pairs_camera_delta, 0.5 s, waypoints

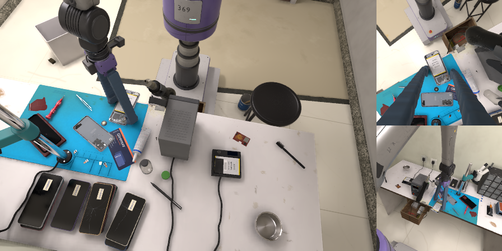R -269 -71 902, -5 44 90, 69 67 -29, 102. Camera 815, 5 -44 -90

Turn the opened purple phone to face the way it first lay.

position x=-6 y=-2 z=+2 rotation rx=-1.1 ry=+9.0 rz=+19.2 grip=-1
